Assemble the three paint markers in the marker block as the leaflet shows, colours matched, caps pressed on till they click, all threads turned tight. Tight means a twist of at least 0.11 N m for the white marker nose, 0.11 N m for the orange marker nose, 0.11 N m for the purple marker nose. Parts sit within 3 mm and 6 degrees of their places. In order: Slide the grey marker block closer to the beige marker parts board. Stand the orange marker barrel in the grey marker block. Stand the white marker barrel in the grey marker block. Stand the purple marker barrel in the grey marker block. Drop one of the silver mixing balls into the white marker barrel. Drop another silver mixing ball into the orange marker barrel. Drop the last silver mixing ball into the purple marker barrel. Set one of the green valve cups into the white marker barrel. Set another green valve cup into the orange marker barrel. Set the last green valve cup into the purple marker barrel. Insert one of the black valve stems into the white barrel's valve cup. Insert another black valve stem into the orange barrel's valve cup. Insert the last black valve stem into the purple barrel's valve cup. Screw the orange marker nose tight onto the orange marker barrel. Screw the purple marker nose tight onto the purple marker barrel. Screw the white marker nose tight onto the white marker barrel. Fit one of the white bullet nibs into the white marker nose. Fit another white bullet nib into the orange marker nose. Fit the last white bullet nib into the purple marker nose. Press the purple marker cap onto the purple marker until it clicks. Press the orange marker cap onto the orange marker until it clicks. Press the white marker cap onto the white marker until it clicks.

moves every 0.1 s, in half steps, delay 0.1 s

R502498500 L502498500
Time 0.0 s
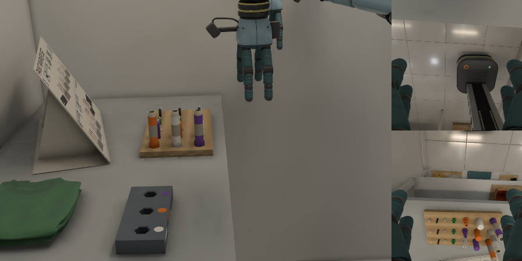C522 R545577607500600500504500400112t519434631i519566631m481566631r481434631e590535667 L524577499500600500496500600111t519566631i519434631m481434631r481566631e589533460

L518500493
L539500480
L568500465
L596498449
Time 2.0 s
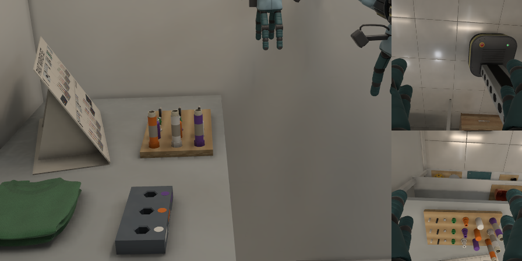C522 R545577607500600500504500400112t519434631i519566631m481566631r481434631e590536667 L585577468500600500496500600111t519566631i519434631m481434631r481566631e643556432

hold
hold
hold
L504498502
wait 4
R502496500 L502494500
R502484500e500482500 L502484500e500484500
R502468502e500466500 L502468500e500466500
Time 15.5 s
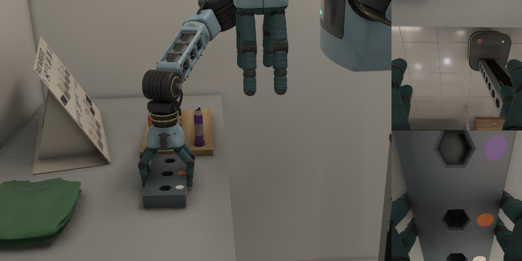C522 R477636521500600499600500498083t518449630i519548632m481548632r481449631e513550581 L519547419500600500501500600111t519566631i519434631m481434631r481566631e576526379

hold
hold
hold
hold
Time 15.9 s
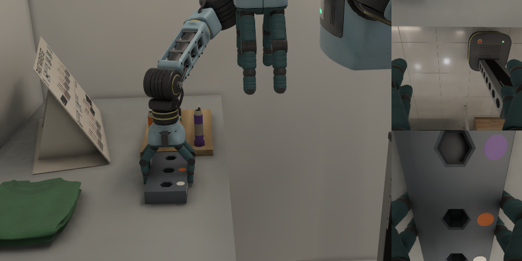C522 R477636524500600500600500498083t518449631i519548632m481548632r481449631e513550585 L519548420500600500501500600111t519566631i519434631m481434631r481566631e576527382

hold
hold
hold
hold
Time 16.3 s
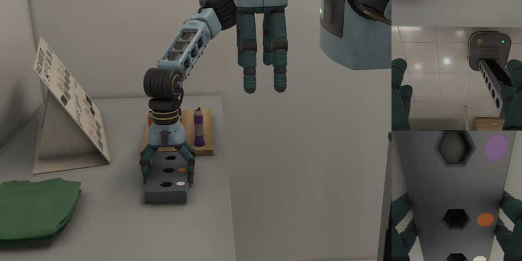C522 R477636524500600500600500498083t518449631i519548632m481548632r481449631e513550585 L519547420500600500501500600111t519566631i519434631m481434631r481566631e576526382

hold
R502498502500500500500t500530498i500456492m500456492r500546493
Rt500510501i500485501m500485501r500516501
Rt500499500i500501500m500501500r500499500
Rt500497500i500503500m500503500r500497500
Rt500495500i500504500m500504500r500495500
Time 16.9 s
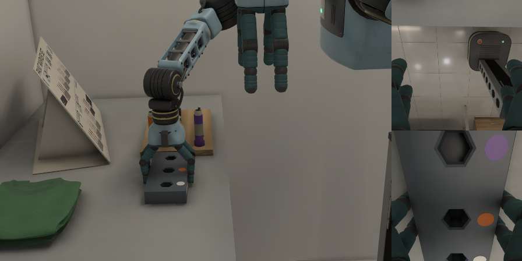C522 R477636524500600499600500498087t518448630i519551632m481551632r481447631e513550584 L519547420500600500501500600111t519566631i519434631m481434631r481566631e576526382

Rt500490500i500510500m500510500r500490500
Rt500492500r500492500
Rt500497500i500505499m500505499r500497500
R502496502
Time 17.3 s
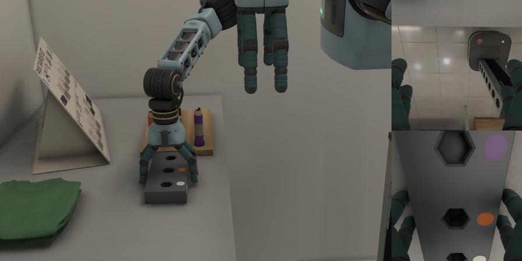C522 R477636524500600500600500498106t518438630i519560632m481560632r481439631e513550584 L519547420500600500501500600111t519566631i519434631m481434631r481566631e576526382

R502484502
R502468502
R502448502
R502432502
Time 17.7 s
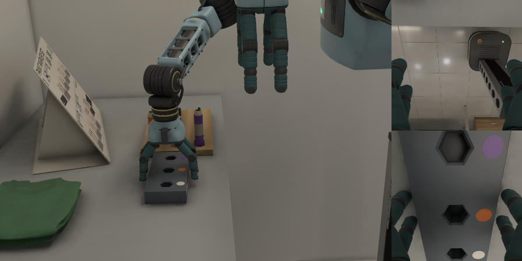C522 R477634524500600500600500498104t518440631i519560631m481560631r481440631e513550585 L519547420500600500501500600111t519566631i519434631m481434631r481566631e576526382

R502428502
R502434502
R502456504
hold
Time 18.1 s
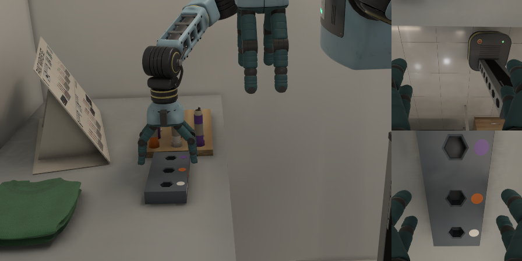C522 R477623524500600500600500498104t518440631i519560631m481560631r481440631e512545588 L519547420500600500501500600111t519566631i519434631m481434631r481566631e576526382

hold
R502496502
hold
hold
R500484504500502500500t500513501i500488500m500488500r500511500
